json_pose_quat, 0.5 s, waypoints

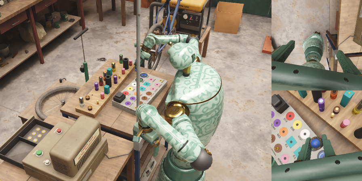R 468 -386 168, 38 40 -83, 72 -69 0, 28. L 152 452 334, 0 -1 -100, 90 -43 0, 110. Base. Camera -83 1302 1390, 24 -73 -64, -95 -31 0
{"right": {"position": [0.468, -0.386, 0.168], "rotation": [0.115, -0.880, -0.377, -0.264], "gripper": 0.028}, "left": {"position": [0.152, 0.452, 0.334], "rotation": [0.003, 0.847, 0.532, -0.001], "gripper": 0.110}, "base": [0.000, 0.000, 0.000]}

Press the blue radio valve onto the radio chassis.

{"right": {"position": [0.428, -0.430, 0.140], "rotation": [0.131, -0.859, -0.422, -0.256], "gripper": 0.001}}
